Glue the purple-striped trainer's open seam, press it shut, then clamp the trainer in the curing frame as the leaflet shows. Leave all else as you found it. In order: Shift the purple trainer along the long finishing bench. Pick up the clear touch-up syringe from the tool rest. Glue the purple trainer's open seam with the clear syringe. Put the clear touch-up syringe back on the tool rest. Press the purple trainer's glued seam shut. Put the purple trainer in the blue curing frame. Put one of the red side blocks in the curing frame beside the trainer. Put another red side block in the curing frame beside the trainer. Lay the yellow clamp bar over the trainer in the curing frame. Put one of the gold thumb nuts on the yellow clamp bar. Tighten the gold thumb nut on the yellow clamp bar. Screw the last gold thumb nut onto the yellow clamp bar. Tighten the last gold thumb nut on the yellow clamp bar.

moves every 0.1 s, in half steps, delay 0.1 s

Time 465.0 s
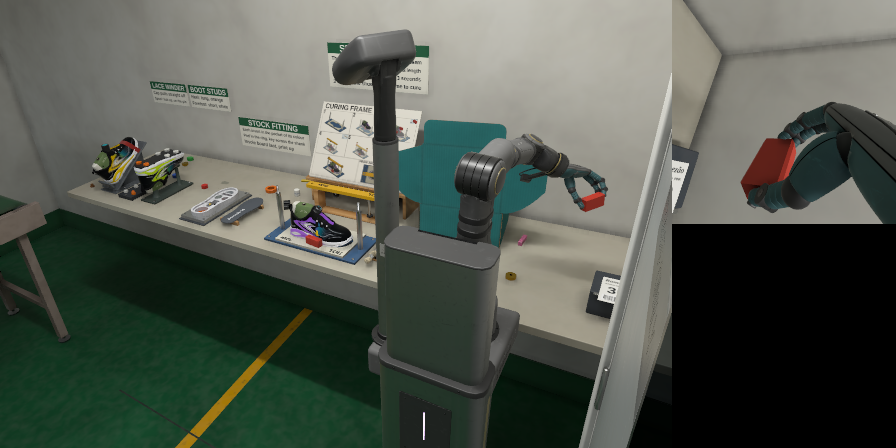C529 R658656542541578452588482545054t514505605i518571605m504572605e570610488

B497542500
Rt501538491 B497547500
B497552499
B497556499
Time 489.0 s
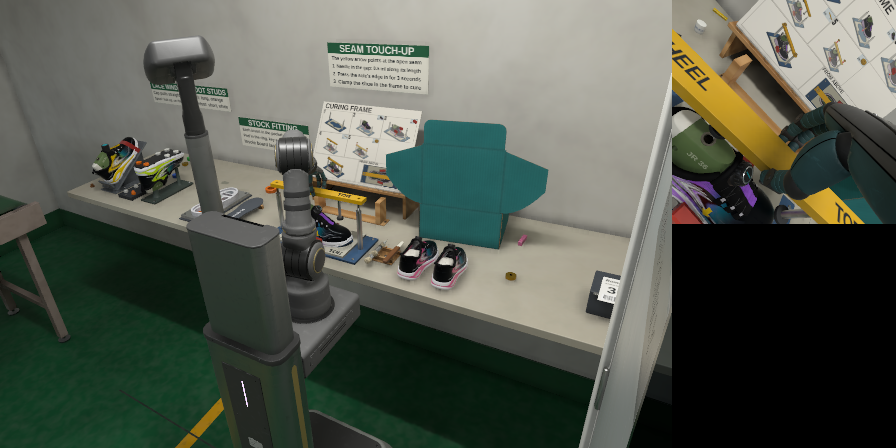C529 R475682636500600500551500586028t513523604i519563605m504564605e471611537

hold
hold
R501498498
R501500498
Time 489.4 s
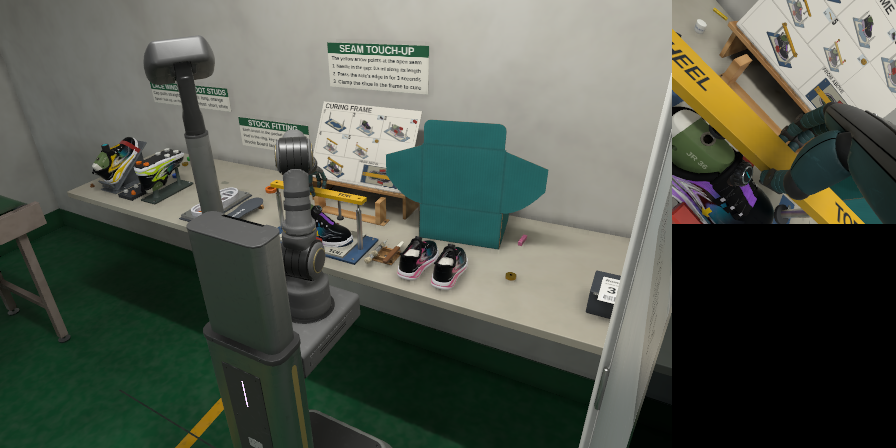C529 R475682636500600500551500586028t513523604i519563605m504564605e471611537

R501502498
hold
hold
hold
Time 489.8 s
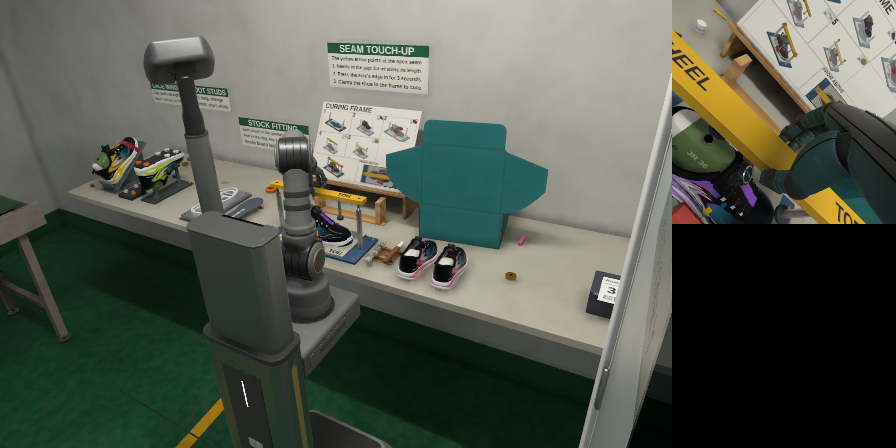C529 R475682636500600500551500586028t513523604i519563605m504564605e471611537

hold
R503500499
hold
R501498498
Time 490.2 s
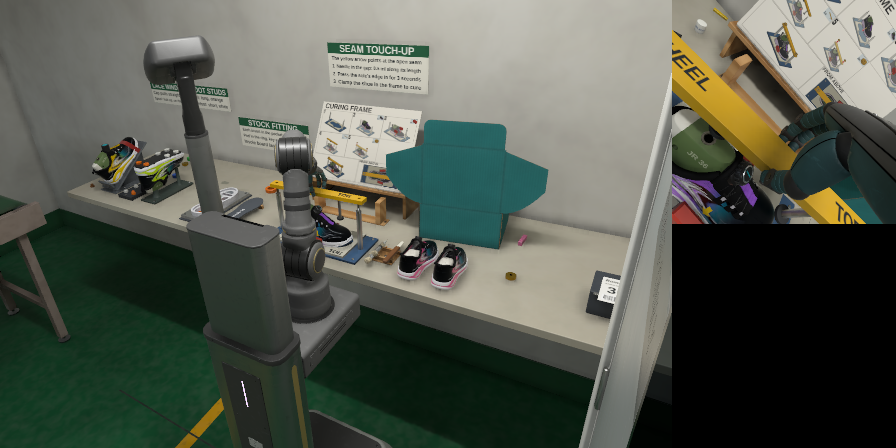C529 R475682636500600500551500586028t513523604i519563605m504564605e471611537

R499496502
R501496503
hold
R503494502
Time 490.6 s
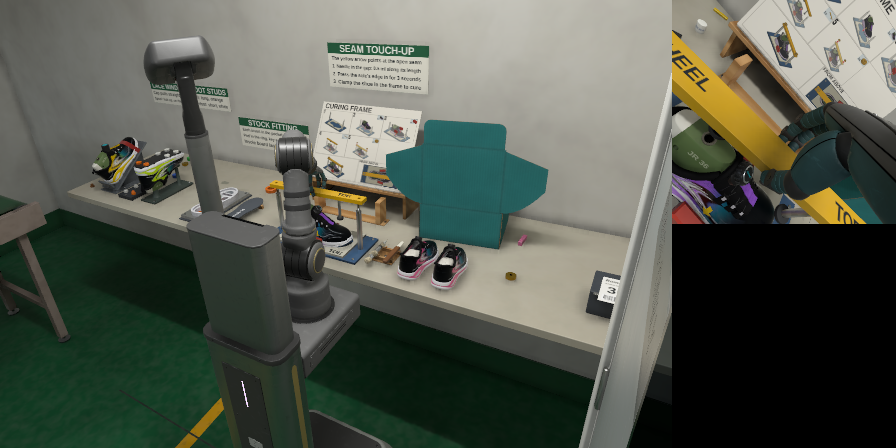C529 R475682636500600500551500586028t513523604i519563605m504564605e471611537

R503496502
R503500502
R503504499
R503506499
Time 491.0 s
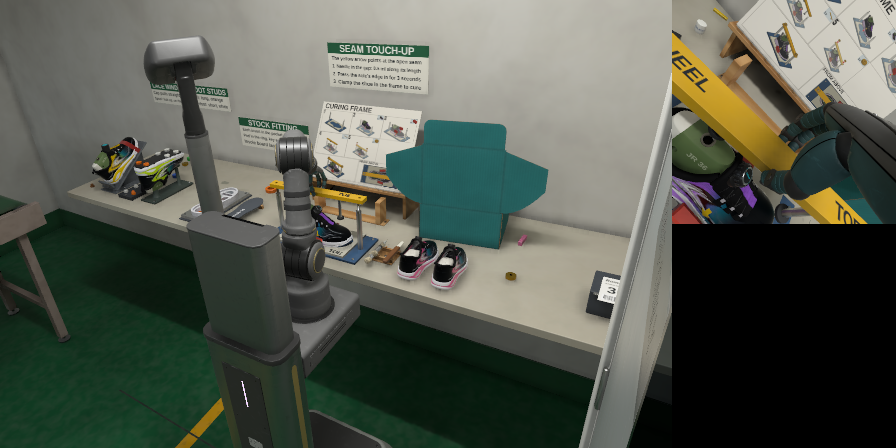C529 R475682636500600500551500586028t512523604i519563605m504564605e471611538

hold
R501504498
R502502497
R505500496
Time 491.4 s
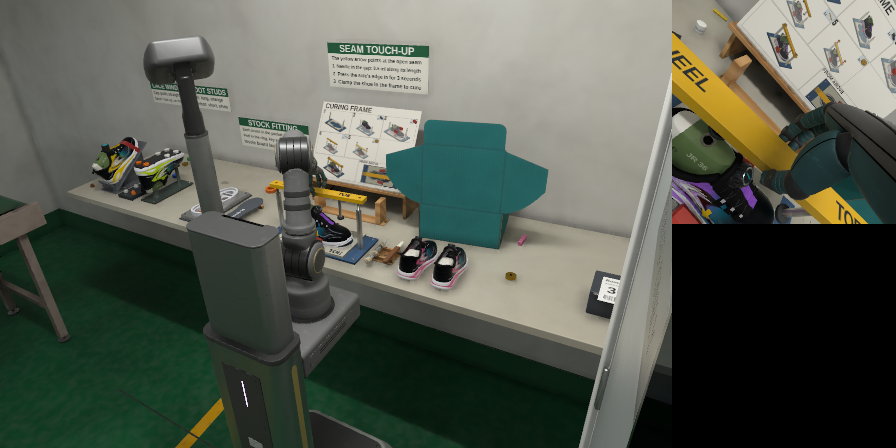C529 R475682636500600501551499586028t512523604i519563605m504564605e471611538

R508500496
R505498496
R503498495
R502498497
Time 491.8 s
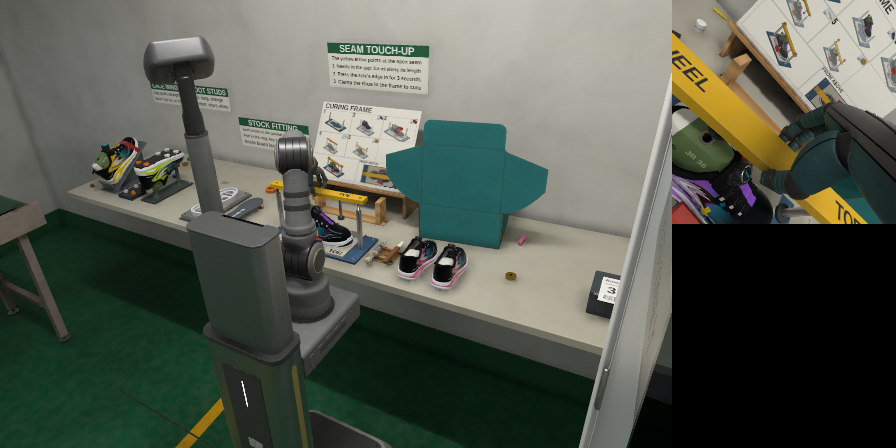C529 R475682636500600500551500586028t512523604i519563605m504564605e471611537

R499496497
R498496499
Rt505533485
R496494499
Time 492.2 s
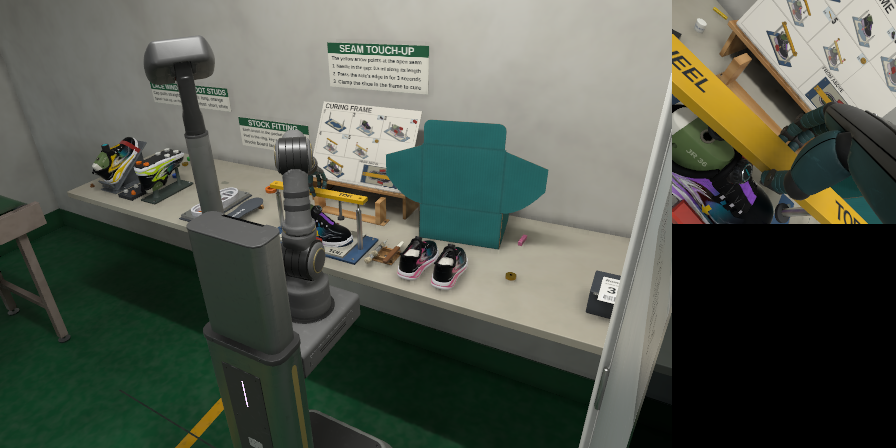C529 R475682635500600500551500586028t512523604i519563605m504564605e471611537

R496494502
R496498502
R501502503
R503504499
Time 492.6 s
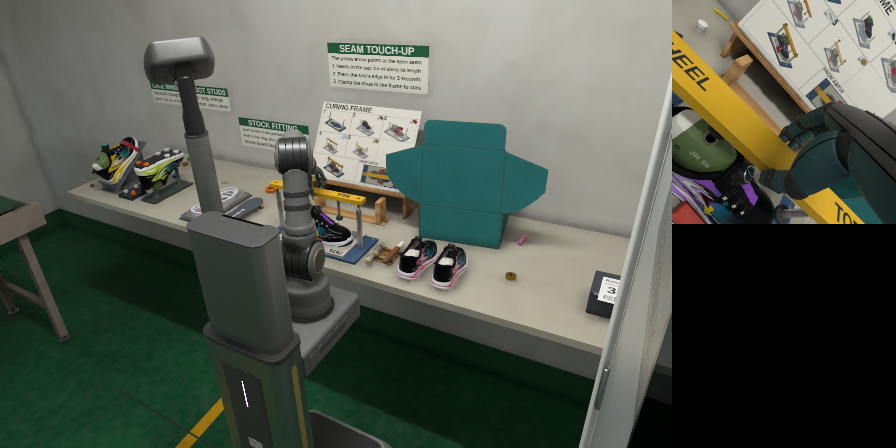C529 R474682635500600500551500586028t513523604i519563605m504564605e471611537

R503506499
R501506498
R501506498
R501506498
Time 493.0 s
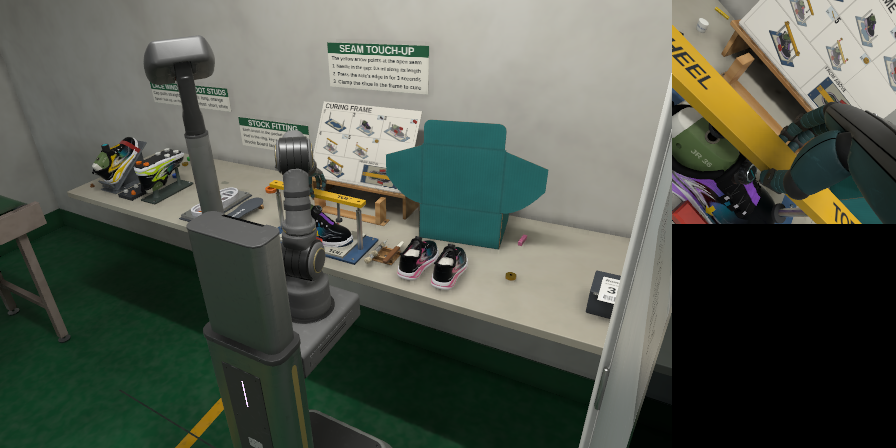C529 R474683635500600500551500586028t513523604i519563605m504564605e471611537

R503506499
R503506499
R503506499
R503506499
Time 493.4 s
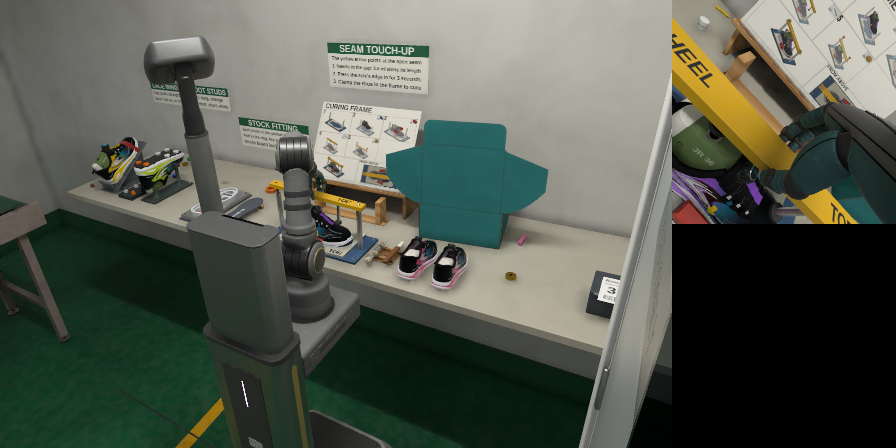C529 R474685635500600500551500586028t513523604i519563605m504564605e471611538

R503506499499498502500
R503506499
R501506498
R501508498
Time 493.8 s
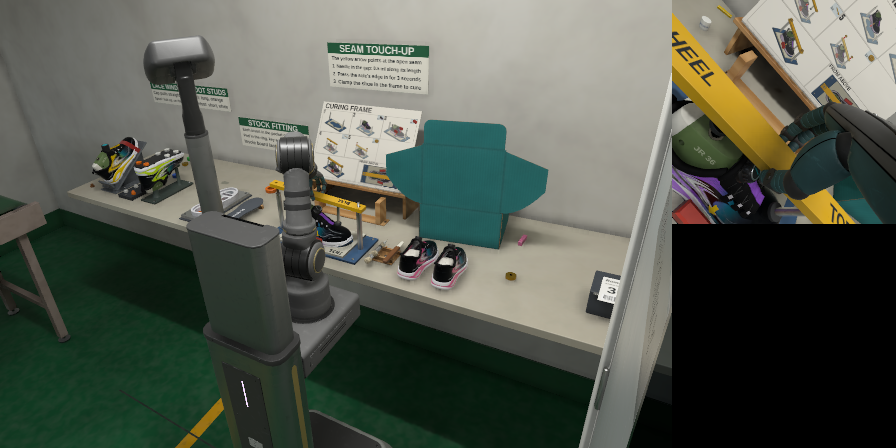C529 R474686635499600500551500586028t514523604i519563605m504564605e471611538

hold
R501506498
R503504499502500501500
hold
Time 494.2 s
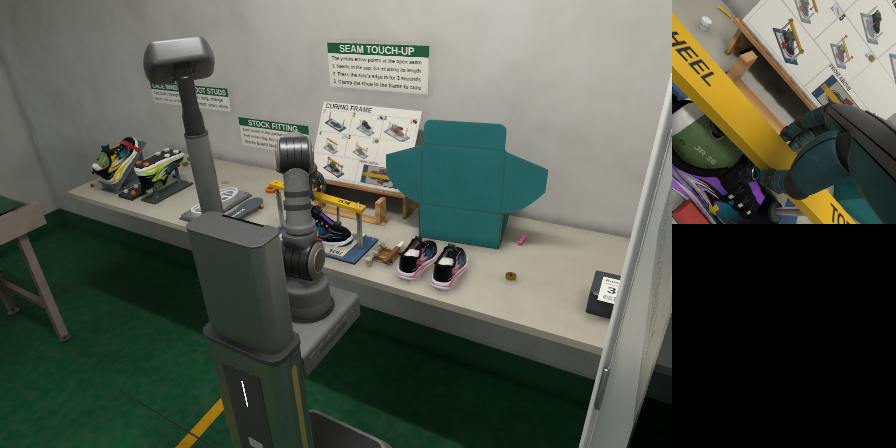C529 R474686635499600500551500586028t514523604i519563605m504564605e471611538

R503502499
R502498501
hold
R502498501
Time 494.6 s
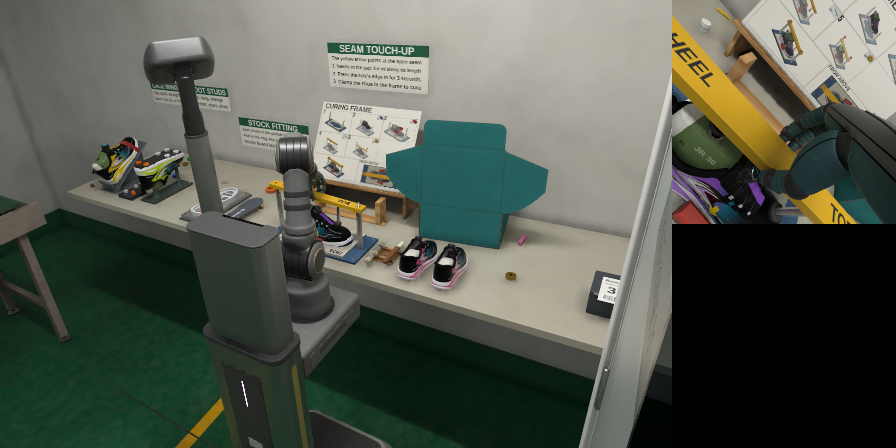C529 R474686635499600501551499586028t514523604i519563605m504564605e471611538

hold
hold
R502500501
R502504501498500499500
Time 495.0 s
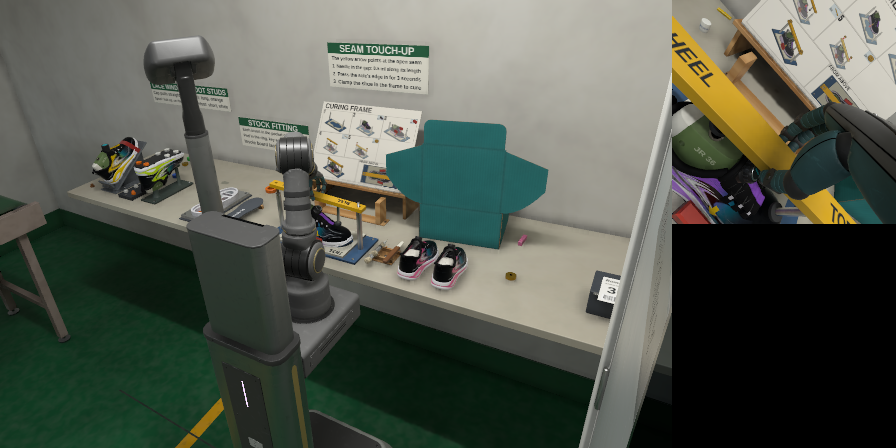C529 R474686635499600501551500586028t514523604i519563605m504564605e471611538

R502508501
R503512502
R503516502498500499500
R502498501500500500500
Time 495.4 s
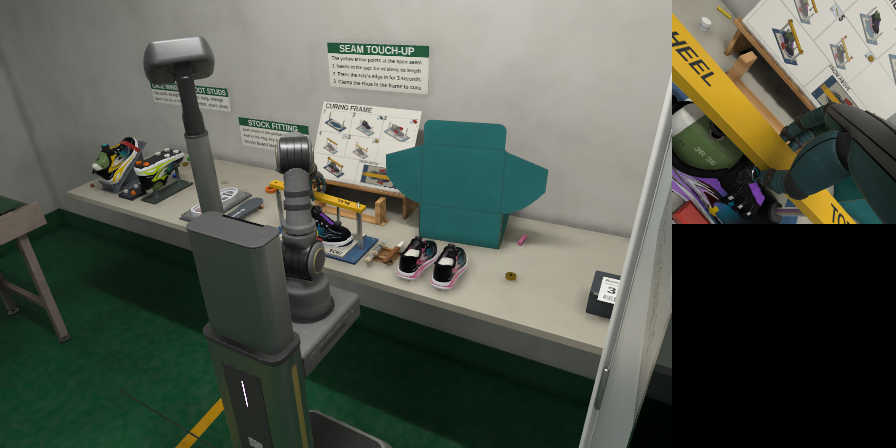C529 R474686636499600501551500586028t514523604i519563605m504564605e471611538

hold
hold
hold
hold
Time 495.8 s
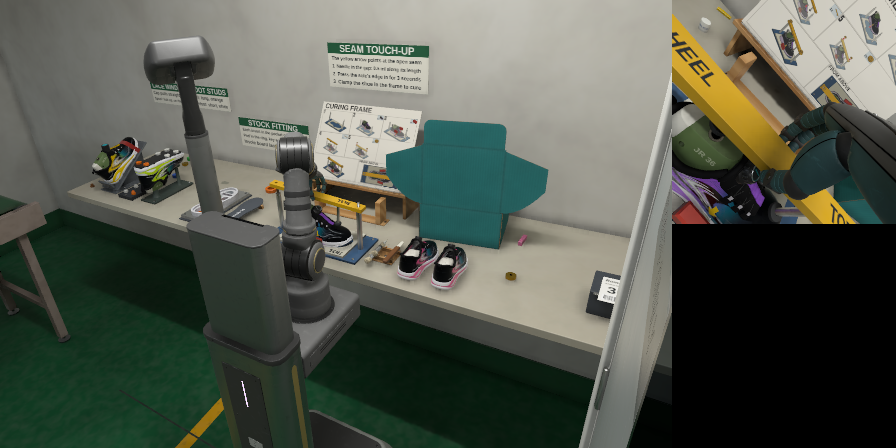C529 R474686636499600501551500586028t514523604i519563605m504564605e471611538

hold
R503498499498502499500
hold
R503498502
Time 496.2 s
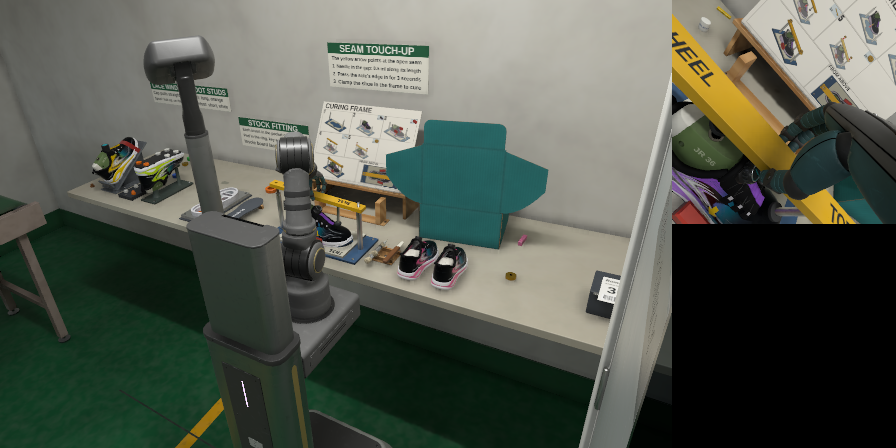C529 R474686636499600501551500586028t514523604i519563605m504564605e471611538

R505498503500502500500
R503498502500502500500
hold
hold
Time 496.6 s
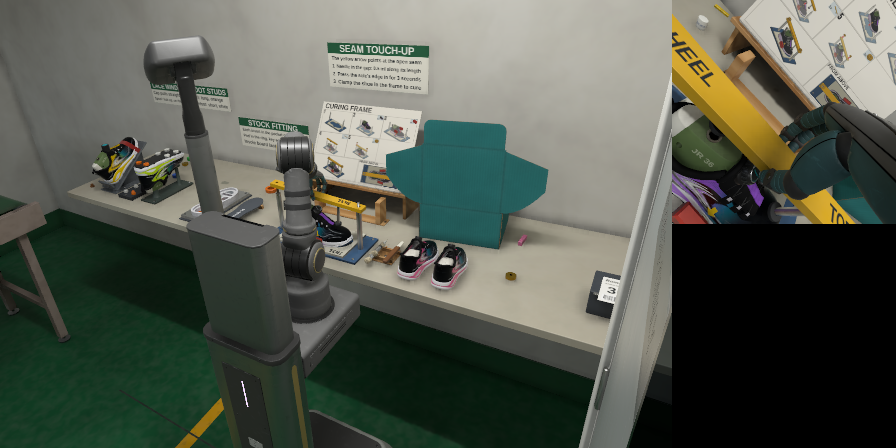C529 R475686636500600500552500585028t514523604i519563605m504564605e471611539

hold
hold
R503500499499500497500
R503502499496500495500
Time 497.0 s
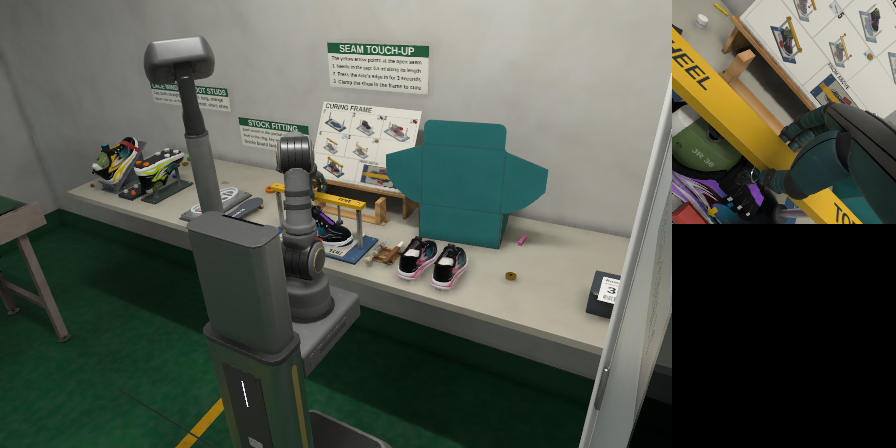C529 R475686636500600500552500585028t514523604i519563605m504564605e471611539

R503506499494500494500
R503506499494500494500
R501508498496502492500t502533485i498477493
R501508498
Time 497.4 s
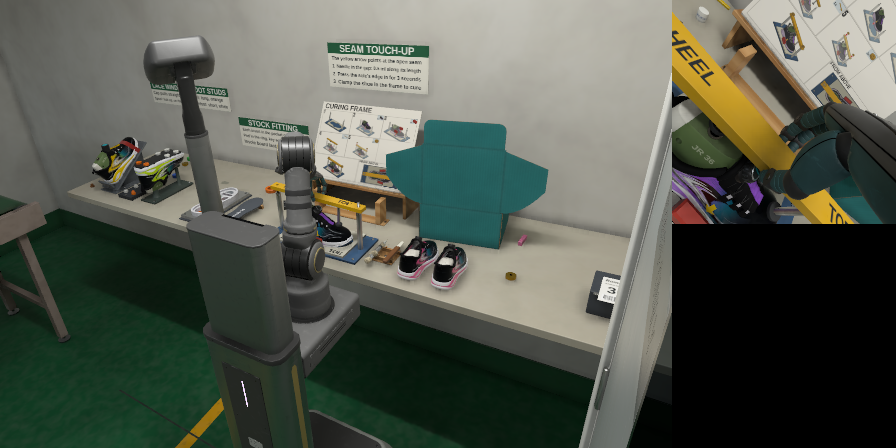C529 R475687636503600498552501585028t514523604i519563605m504564605e472612540

R503510499498500496500
R504510498
R504510498498500499500
R504508498
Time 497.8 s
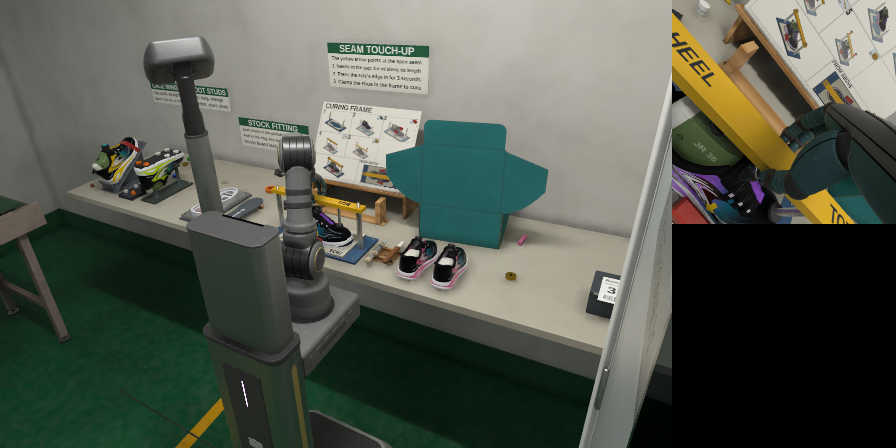C529 R475689636505600496552500585028t513523604i518563605m504564605e472612542

hold
hold
hold
R504504498t501518495i500488498m500494499
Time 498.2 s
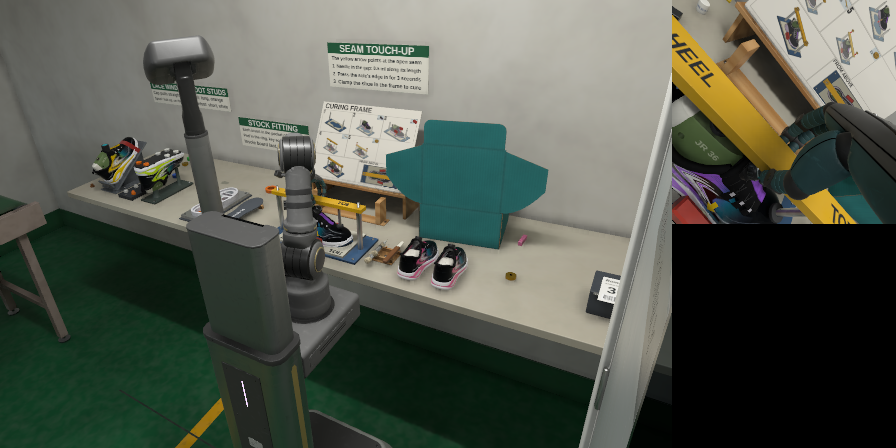C529 R474690636506600496553500585028t513523604i518563605m504564605e472612542

R504502498t500501500i500499500m500499500
Rt500499500i500501500m500501500
R504500498t500499500i500502500m500502500
R503496499t500499500i500502500m500502500
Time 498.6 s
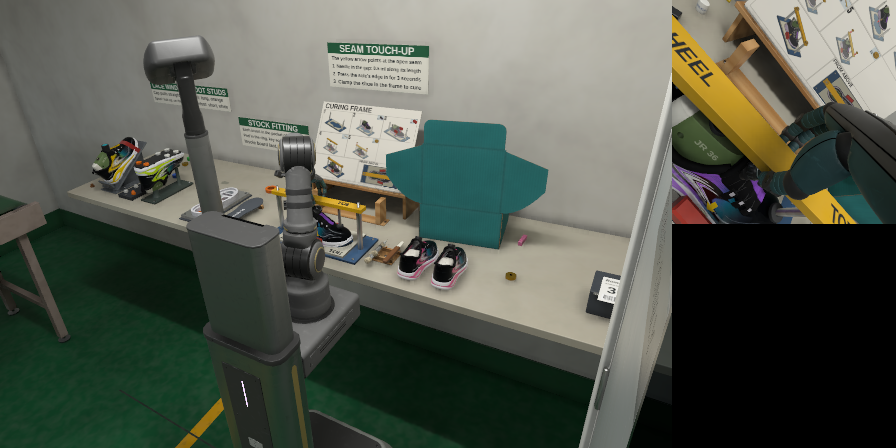C529 R475690636506600496553500585031t513521605i518565605m503565605e472612542

R503490499t500498500i500502500m500503500
R502482501t500487499i500508500m500508500
R500472500t500486499
R500460500t500490500i500505500m500505500
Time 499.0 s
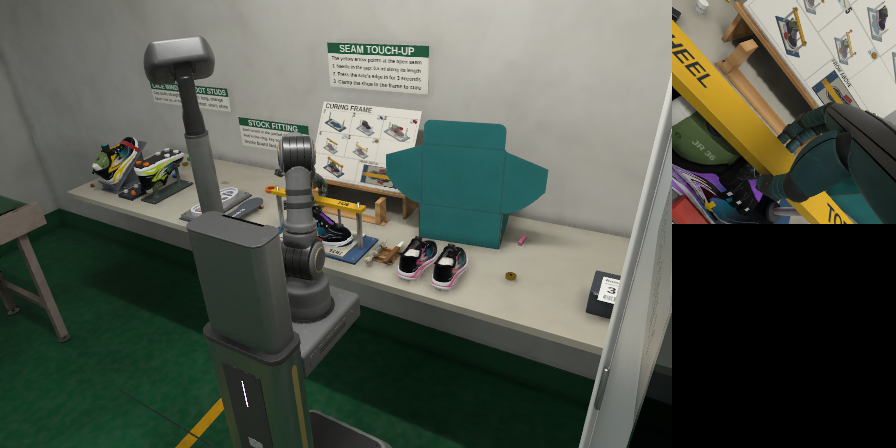C529 R475689636506600496553500585038t513518605i518568605m503569605e472612542

R501452498i500499500m500500501
R503450499m500497500
R503454499
R503468499
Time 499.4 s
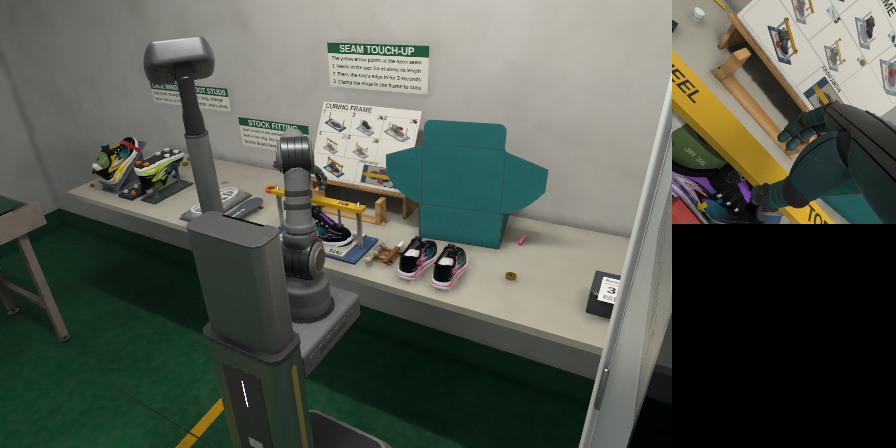C529 R475681636506600496553500585051t513507605i518571605m503571605e471612539

hold
hold
hold
R502500501
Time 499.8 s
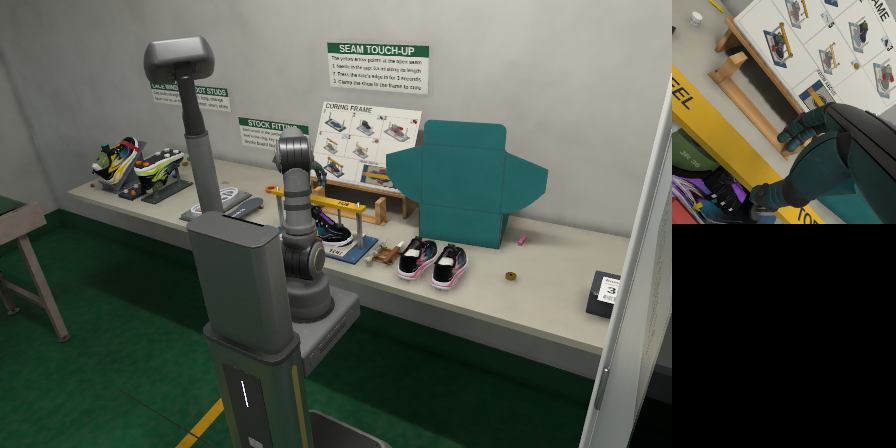C529 R475678636506600496553501585050t513507605i518571605m503570605e471611538

hold
R524502489500504500500
R560502470502510501500
R598504450502518501500
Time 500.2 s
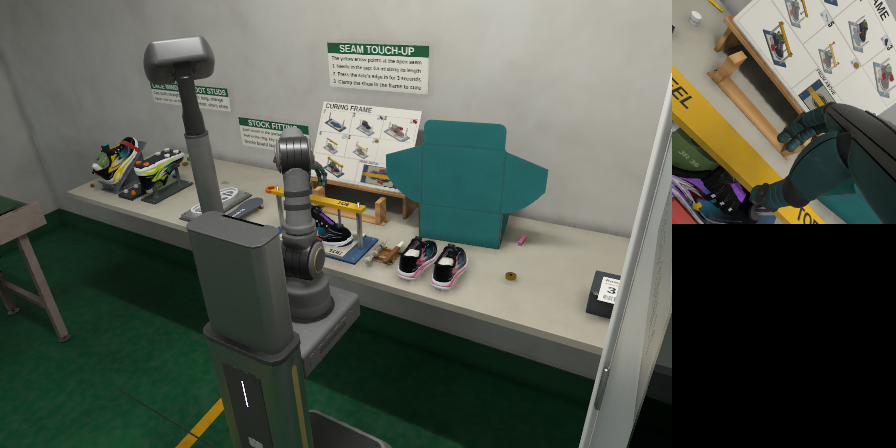C529 R476678635506600496553500585050t513507605i518571605m503570605e471611538

R618506437502522501500
R625506434499524502500
R625508434499522502500
R624506436499522502500
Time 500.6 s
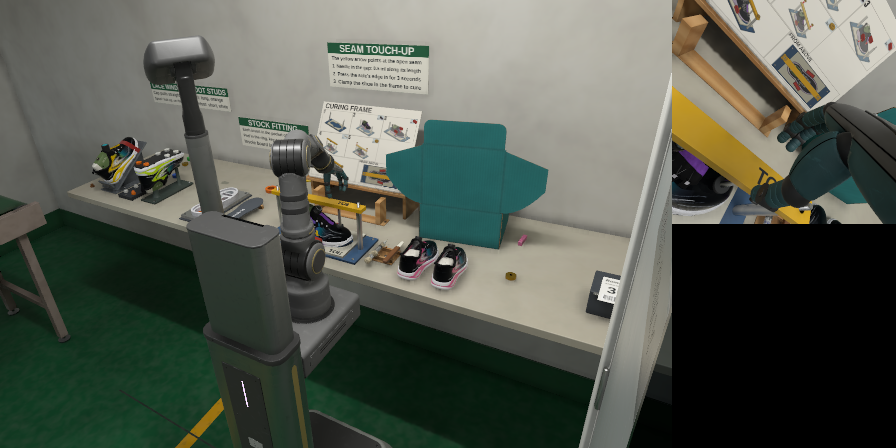C529 R492679627505600496562500579050t513507605i518571605m503570605e469610531

R624508436500522500500
R624506436500524500500
R627508435500524500500
R625506434502524501500
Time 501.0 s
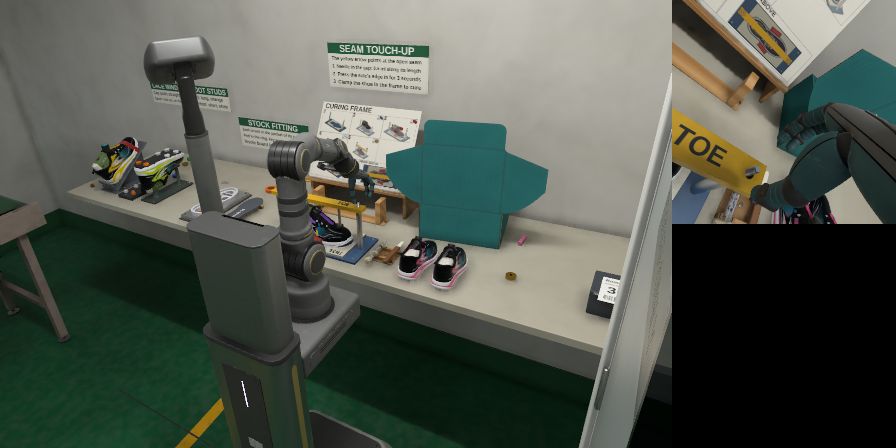C529 R514680615503600496572501569050t513507605i518571605m503570605e469610527

R625506434502522501500
R624506436500522500500
R624506436500522500500
R624508436500524500500
